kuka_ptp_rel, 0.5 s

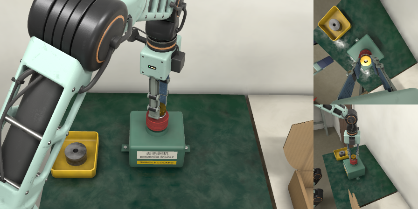R joints 43 30 25 93 -14 60 -86, 501 -219 169, 0 0 -100, 95 -31 0, 35. Torso joints 287. Camera -219 -247 879, 71 3 -70, 8 -100 4

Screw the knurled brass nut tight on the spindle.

PTP_REL {A1 -7.66, A2 -1.35, A3 -10.23, A4 0.04, A5 5.56, A6 -0.61, A7 50.55}
GRIP(11.2)
SET_torso({t1 -0.8})
